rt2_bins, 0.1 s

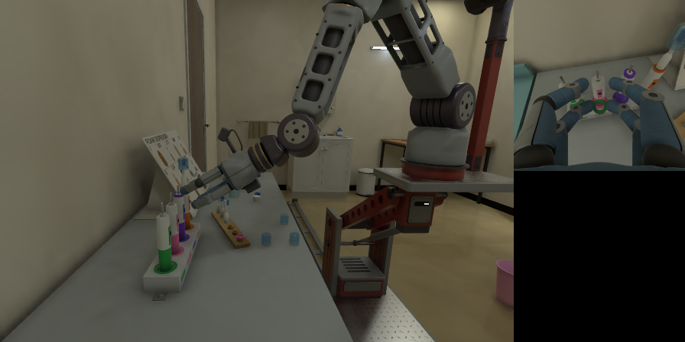R 444 -674 174, -15 -84 -52, -98 18 -1, 27, tips 18 -22 147, 18 21 147, -18 16 145, -18 -15 145. Camera 1013 -575 347, -98 6 -21, 5 100 2

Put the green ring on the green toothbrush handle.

0 140 124 134 128 128 136 200 128 128 128 128 128 128 128 128 128 128 128 128
